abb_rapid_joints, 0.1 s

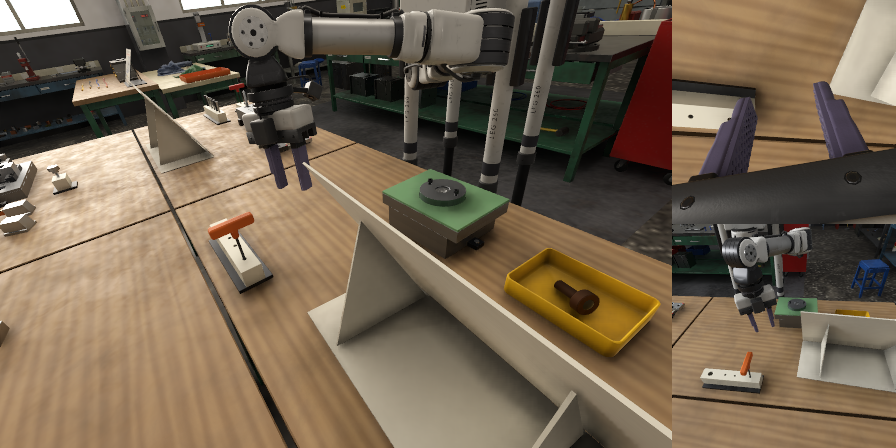R joints -55 104 83 87 -96 -101 -50, 792 126 183, 3 14 -99, -30 95 12, 45. Torso joints 628. Base. Camera 1045 574 429, -49 -66 -56, -75 65 -11
MoveAbsJ [-54.7,103.5,82.7,86.6,-95.6,-100.8,-49.8], vmax, fine, tool0;
g_MoveTo 44.9;
Set_torso [627.5];
Set_base [0.0,0.0,0.0];

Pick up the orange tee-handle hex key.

MoveAbsJ [-45.2,102.5,83.4,72.2,-95.5,-100.7,-33.5], vmax, fine, tool0;
Set_base [-0.1,0.1,0.0];
